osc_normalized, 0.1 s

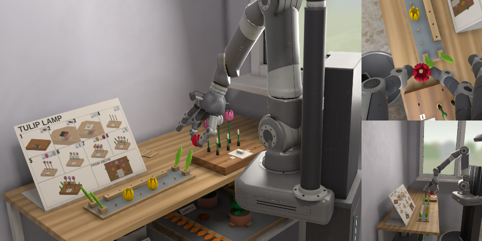R 406 -120 952, 32 32 -89, 79 -61 6, 29, tips 0 -28 176, 30 95 176, 0 25 178, -30 95 176. Base. Camera -342 1381 1608, 45 -83 -33, -89 -46 -6

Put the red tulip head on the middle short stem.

[-0.041, -0.039, 0.031, 0.000, -0.005, -0.115, 0.81, 0.000, 0.000, 0.000, 0.000, 0.000, 0.000, 0.000, 0.000, 0.000, 0.000, 0.000, 0.000, 0.000, 0.000, 0.000]
